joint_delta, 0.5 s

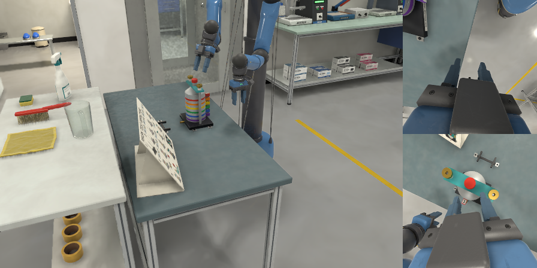R joints -37 41 79 -15 -95 27, 632 132 288, 48 4 -88, 9 -100 0, 47. L joints 13 20 88 0 -109 -126, 540 319 121, -1 0 -100, -91 40 1, 44. Torso joints 723. Base. Camera 1893 1248 822, -66 -58 -48, -65 76 -2

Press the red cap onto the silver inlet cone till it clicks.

R457445642477404510500 L500500499500500500500
